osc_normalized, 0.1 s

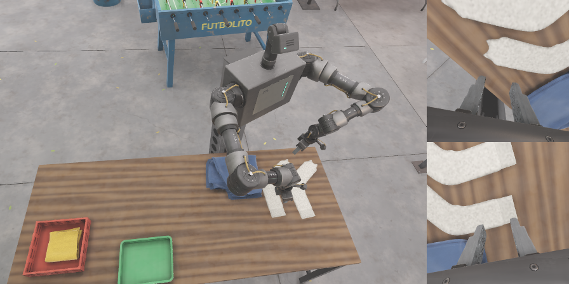R 497 -128 971, 10 22 -97, 90 -43 0, 39. L 326 137 971, -15 -12 -98, 20 -98 9, 39. Base. Camera 705 -820 2239, -44 37 -82, 56 82 8

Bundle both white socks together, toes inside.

[0.000, 0.005, -0.002, 0.000, 0.000, 0.000, 0.29, -0.001, 0.005, -0.001, 0.001, 0.001, 0.007, 0.29, 0.008, 0.000, -0.012]
